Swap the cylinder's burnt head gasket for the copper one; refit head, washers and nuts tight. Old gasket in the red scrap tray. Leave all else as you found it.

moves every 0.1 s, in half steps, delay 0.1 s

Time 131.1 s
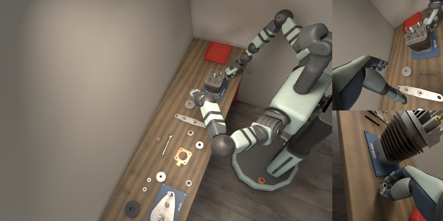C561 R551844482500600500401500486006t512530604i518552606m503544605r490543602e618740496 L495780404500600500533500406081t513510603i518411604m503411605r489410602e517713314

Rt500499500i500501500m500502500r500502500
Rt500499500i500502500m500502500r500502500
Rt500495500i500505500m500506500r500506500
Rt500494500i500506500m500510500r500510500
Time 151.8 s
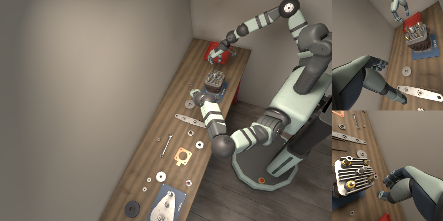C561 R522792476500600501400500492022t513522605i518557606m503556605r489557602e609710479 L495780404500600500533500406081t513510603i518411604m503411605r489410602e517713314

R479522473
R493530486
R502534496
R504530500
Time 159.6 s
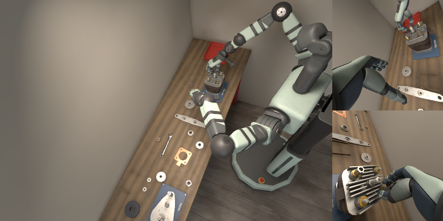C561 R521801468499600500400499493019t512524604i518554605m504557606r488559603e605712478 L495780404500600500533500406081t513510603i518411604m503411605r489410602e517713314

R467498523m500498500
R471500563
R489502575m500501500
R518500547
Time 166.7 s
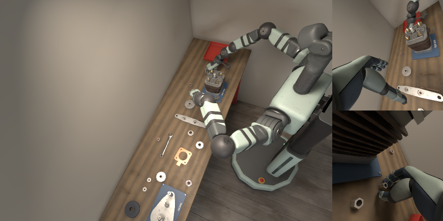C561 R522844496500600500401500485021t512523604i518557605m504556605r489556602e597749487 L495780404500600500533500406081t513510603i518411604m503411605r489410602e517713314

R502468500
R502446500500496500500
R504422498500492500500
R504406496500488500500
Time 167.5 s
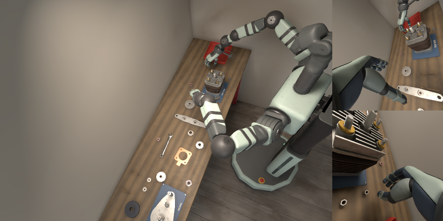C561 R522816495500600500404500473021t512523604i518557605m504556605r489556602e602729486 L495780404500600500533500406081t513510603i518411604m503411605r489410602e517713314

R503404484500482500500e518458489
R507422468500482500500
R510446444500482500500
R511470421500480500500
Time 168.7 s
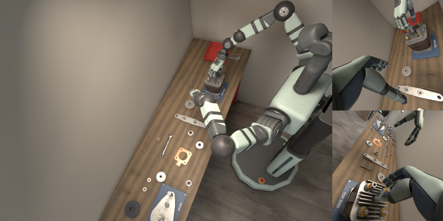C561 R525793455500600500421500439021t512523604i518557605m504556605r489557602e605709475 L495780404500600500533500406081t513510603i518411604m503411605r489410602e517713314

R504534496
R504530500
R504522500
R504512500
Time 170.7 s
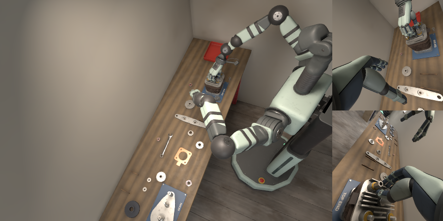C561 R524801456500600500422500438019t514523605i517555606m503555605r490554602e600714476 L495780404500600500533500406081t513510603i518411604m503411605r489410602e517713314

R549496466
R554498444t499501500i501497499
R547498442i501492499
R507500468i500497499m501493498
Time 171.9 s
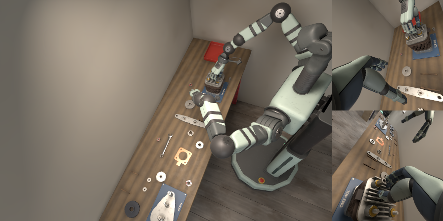C561 R527801455499600500422499438021t513524604i517561606m503554605r490555602e603713478 L495780404500600500533500406081t513510603i518411604m503411605r489410602e517713314

R546500444i501493499m501498499e508484492
R505500470m502494498e486502491
R458498504i500499500r500496499
R439500535r500499500
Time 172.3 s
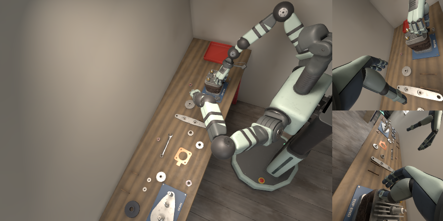C561 R530801447500600500422500437018t513524604i518554605m504555605r490556602e605710476 L496780403500600500533500406081t513510603i518411604m503411605r489410602e517713314

R450502552
R488500547i500501500m499500500
R525496527
R546496494
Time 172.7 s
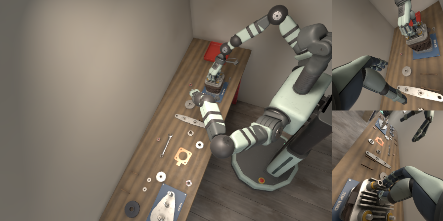C561 R523801456500600500422500437019t513523604i518554605m503554605r489555602e600714476 L495781404500600500533500406081t513510603i518411604m503411605r489410602e517713314

R549496466
R552500446i501496499
R546500446i500493499
R505500470i500498500m502494498
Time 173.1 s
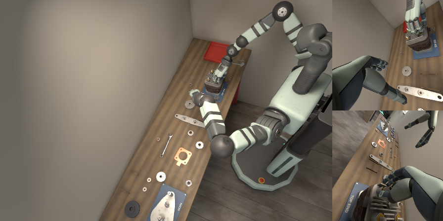C561 R531800449499600500422499438020t513524604i518555605m502557606r489559603e605710477 L495780404500600500533500406081t513510603i518411604m503411605r489410602e517713314

R458500502r501496499
R439502535r500499500
R450500552
R488498547m500500501
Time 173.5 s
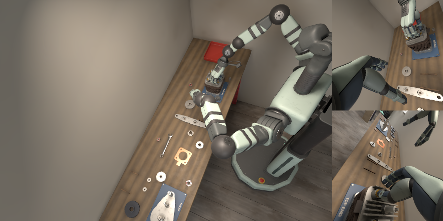C561 R524801451501600500422500437020t516522605i518554606m504554605r490555602e600712475 L495780404500600500533500406081t513510603i518411604m503411605r489410602e517713314

R525496527
R546496494e529490513
R549496466e522486505
R552500444e514482497
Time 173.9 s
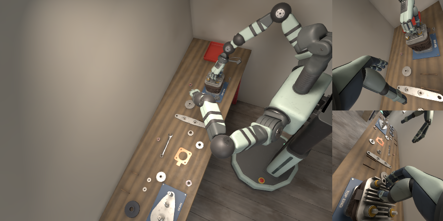C561 R527800455499600500422499438021t513524604i517561607m504554606r489555602e603712477 L495780404500600500533500406081t513510603i518411604m503411605r489410602e517713314

R546500444i500493498e508484494
R505500470i500498499m500495497
R458500504m500499499
R439500535i500501501
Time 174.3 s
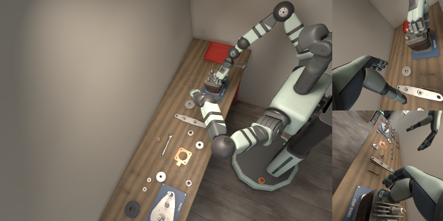C561 R531800446500600500422500437017t513524604i518553605m504554605r489555602e605709476 L496780403500600500533500406081t513510603i518411604m503411605r489410602e517713314

R450502550
R489500530
R522496503
R528496491
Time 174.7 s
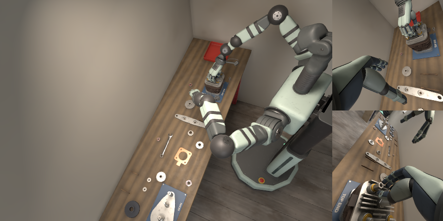C561 R523801454500600500422500437019t513523604i518554606m504555605r489555602e600713476 L495781404500600500533500406081t513510603i518411604m503411605r489410602e517713314

hold
hold
hold
hold
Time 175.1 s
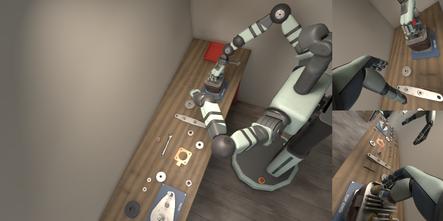C561 R526800453500600500422500437018t513524604i518554606m504555605r489555602e602712476 L495780404500600500533500406081t513510603i518411604m503411605r489410602e517713314

hold
R505498516
R507498528
R522498505
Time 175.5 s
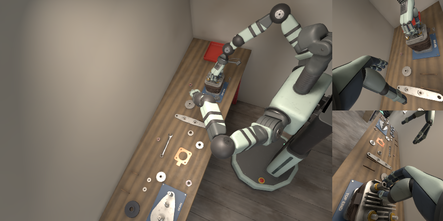C561 R526800455500600500422500437019t513524604i518557606m504555605r489555602e602712476 L495780404500600500533500406081t513510603i518411604m503411605r489410602e517713314

R537500474
R548500452i500493498
R546500446i500493498
R505498470i500499499m500494498
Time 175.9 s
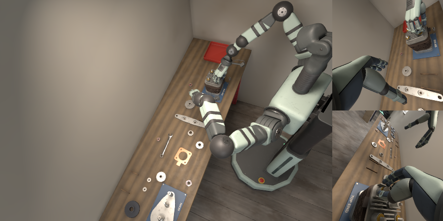C561 R531800449499600500422499438019t513524604i518554605m503557606r488559603e605710477 L494781404500600500533500406081t513510603i518411604m503411605r489410602e517713314

R460498502i500501500m500498499r501496499
R439500535
R448502552m500501500
R488500547
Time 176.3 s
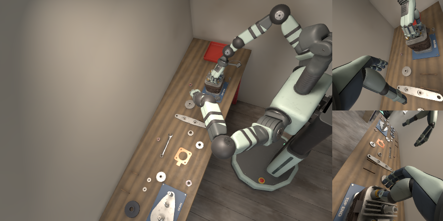C561 R523800453500600500422500438021t515521605i518554605m503554605r490555602e600713475 L495780404500600500533500406081t513510603i518411604m503411605r489410602e517713315

R525496527m500501501e523502519
R548494494
R549496466
R552500444
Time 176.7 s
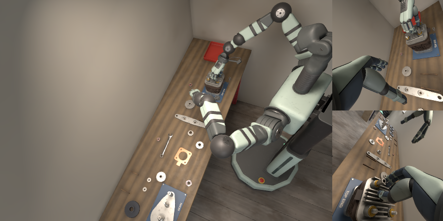C561 R528800453499600500422499438022t513524604i517559606m503557606r490555602e605711477 L495780404500600500533500406081t513510603i518411604m503411605r489410602e517713314

R544500446i500494499m500497499
R503500472i500499500
R456500506
R438502537
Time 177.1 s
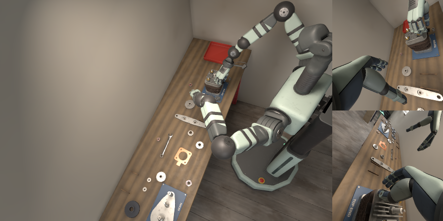C561 R531800446500600500422500437018t513524604i518554605m503555605r490555602e605709476 L496780403500600500533500406081t513510603i518411604m503411605r489410602e517713314

R450502548
R489500528
R526498501
R530494491
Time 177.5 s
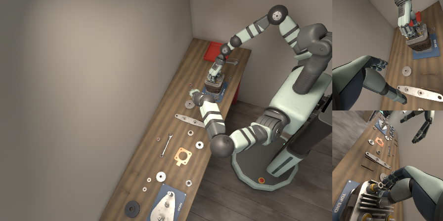C561 R523801454500600500422500437019t513523604i518554605m503555605r490555602e600713475 L495781404500600500533500406081t513510603i518411604m503411605r489410602e517713314

hold
R504500500
R500502502
hold
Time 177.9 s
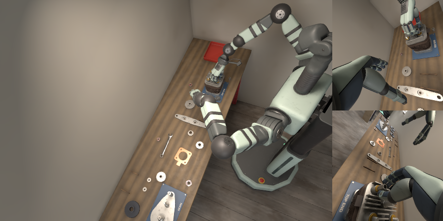C561 R526800453500600500422500438018t513524604i518554605m503555605r490555602e602712476 L495780404500600500533500406081t513510603i518411604m503411605r489410602e517713314

hold
R506500498500506500500t500503500i500497500m500497500r500496500
R504500500500512500500t500504500i500495500m500495500r500495500
Rt500504500m500495500r500495500
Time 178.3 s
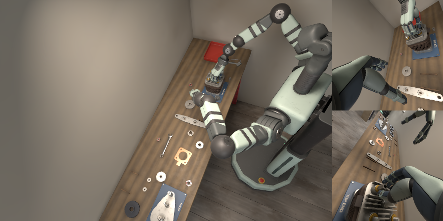C561 R526800453500600500419500441014t513526604i518552605m503552605r490552602e602712476 L495780404500600500533500406081t513510603i518411604m503411605r489410602e517713314

R502500502t500504500i500495500m500495500r500495500
Rt500504500i500500499m500495500r500495500
Rt500499500i500501500m500495500r500495500
R504496500t500499500m500495500r500495500
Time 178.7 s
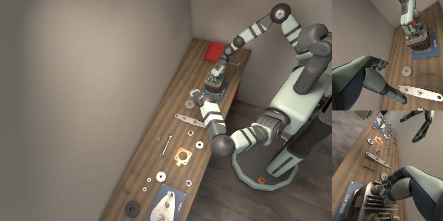C561 R526801453500600500419500442008t513528605i518551605m503547605r490547602e602712476 L495780404500600500533500406081t513510603i518411604m503411605r489410602e517713314

R504492500t500504499i500497499m500500499
R504486500t501509498i500494499m500500499
R504480500t501510497i500493498m501500499
R502474500
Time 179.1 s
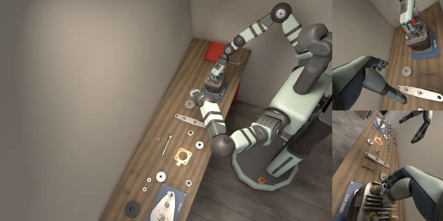C561 R526798453500600500419500442005t512530604i518551606m503545605r490543602e603710475 L495780404500600500533500406081t513510603i518411604m503411605r489410602e517713314

R502472504i499492498m500498499
R497472526502504500500t501508498
R490476552500508500500
R483486579500512500500i499492497
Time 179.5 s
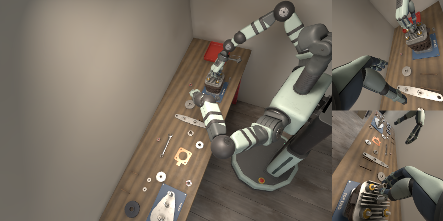C561 R525793456500600500418500443005t512530604i518551606m503545605r490543602e605708475 L495780404500600500533500406081t513510603i518411604m503411605r489410602e517713314

R480496597500514500500
R478502603500514502500t502509497
R478502603500514502500
R478504603500516500500
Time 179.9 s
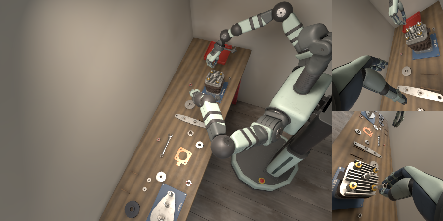C561 R521792477500600500412500452005t512530604i518551606m503545605r490543602e605712479 L495780404500600500533500406081t513510603i518411604m503411605r489410602e517713314

R480508597500516500500
R485530577502516500500
R488554557502516502500
R492574538500514502500
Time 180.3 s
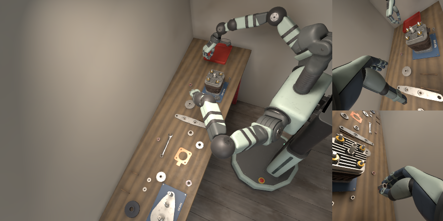C561 R516799498500600500407500464005t512531604i518551606m503545605r490543602e600724483 L495780404500600500533500406081t513510603i518411604m503411605r489410602e517713314

R495586526500514502500
R497594522500516500500
R497594522500516500500
R497592522500514502500
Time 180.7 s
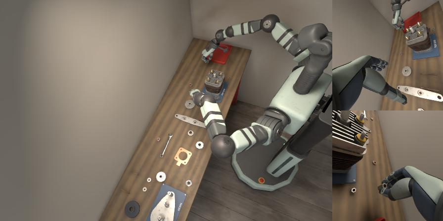C561 R515817503500600500404500473005t512531604i518551606m503545605r490543602e597734485 L495780404500600500533500406081t513510603i518411604m503411605r489410602e517713314

R497590522500514502500
R497582518500514500500
R499570514500510500500
R500552506
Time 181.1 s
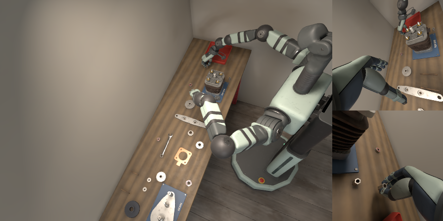C561 R514836508500600500401500483005t512531604i518551606m503545605r490543602e593751484 L495780404500600500533500406081t513510603i518411604m503411605r489410602e517713314

R502536502502502502500
R502522500
R504514498
R504506498
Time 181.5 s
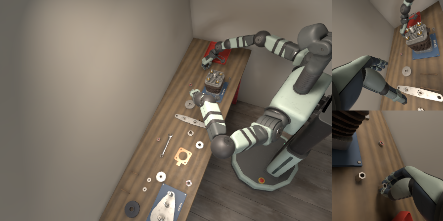C561 R514844509500600500401500485005t512531604i518551606m503545605r490543602e592760483 L495780404500600500533500406081t513510603i518411604m503411605r489410602e517713314

Rt503509497i500491497
hold
hold
hold
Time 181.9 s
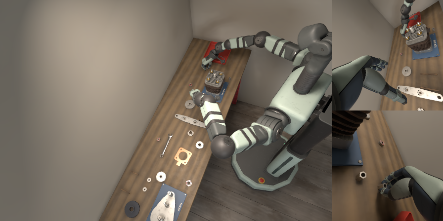C561 R514844509500600501401500485004t513531604i518551606m503545604r490543602e592760483 L495780404500600500533500406081t513510603i518411604m503411605r489410602e517713314

hold
Lt500503499i500496498m500498499
Lt500510495i500489494m500493496r500496498
Lt498515491i500483489m500485491r500492496
Lt500517488i500482488m500484490r500484490
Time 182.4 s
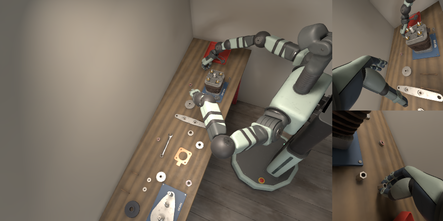C561 R514844509500600501401500485004t513531604i518551606m503545604r490543602e592760483 L495780404500600500533500406081t513517601i518406602m503406603r489408601e517713314

Lt500511490i500488490m500490492r500484488
Lt500506494i500492492m500492493
Lr500494494
Lt501501499
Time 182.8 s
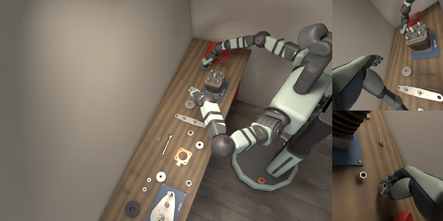C561 R514844509500600501401500485004t513531604i518551606m503544604r490543602e592760483 L495780404500600500533500406081t512530590i518391592m503391592r489391589e517713314

Rt502507498i499493498 L504500502t501499501i500503502m500502502r500502502
Rt501502499i500498499m500499500 L509500514500506500500t501498502i500502501m500501500r500503503
Rt500499500i500501500m500501500 L517502527500512500500t500494504i500505503m500502501
Rr500501500 L528506551500520500500t500500501i500501501m500501501r500501501
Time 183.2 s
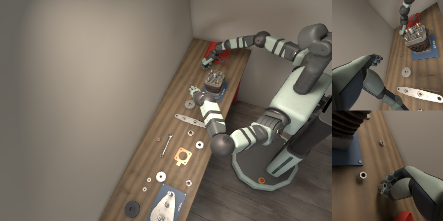C561 R514844509500600501401500485005t513530604i519551606m503544605r490543602e592760483 L496781406500600500531500405081t513529591i518393592m503391592r489392590e517713315

Rt500499500i500501500m500502500r500502500 L539510570500528500500t500499501m500500501
R502498500i500501500m500502500 L548514582500532502500t500491506i500506503m500503502
R502492500t500497500i500503500m500503500r500504500 L550514586500534502500t500501499i500500501m500501501
R506478498500502500500t500494500i500506500m500509500r500507500 L550514588500536500500t500498501i500502501m500502501
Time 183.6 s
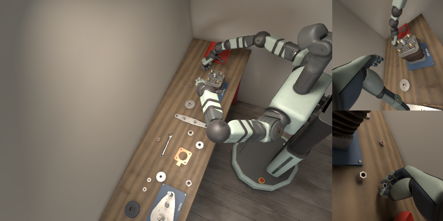C561 R514844509500600500401500484010t512528604i519553606m503547604r490545602e591760483 L505784423500600500507500400081t513523595i517397594m503393594r489393591e513708334

R510462496500504500500t500491500i499508499m500512500r500511500 L550512586500536500500t500504498i500497499m500500501
R519446487500510500500t500492501m500511501r500514500e525440523 L548512586502536500500t500502499
R531438477500520500500t500495500i499503500e537422526 L548512586502536500500
R545436466500528500500e543410520 L548514584502534500500
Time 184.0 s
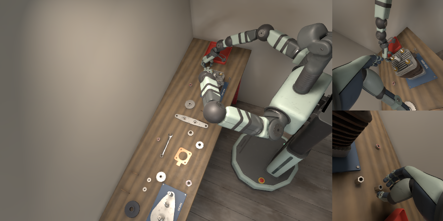C561 R516835507500600500400500491027t512520605i518561605m503559605r490558602e595751486 L514787440500600500483500401081t513527593i518394593m503393594r489393591e513708349

R554438460500532498500e545412512 L548516580500532500500
R558438455500536498500e546422508 L539522566500528500500
R556440453500536498500 L528530547502520500500
R556440453500536498500 L515540525502510500500
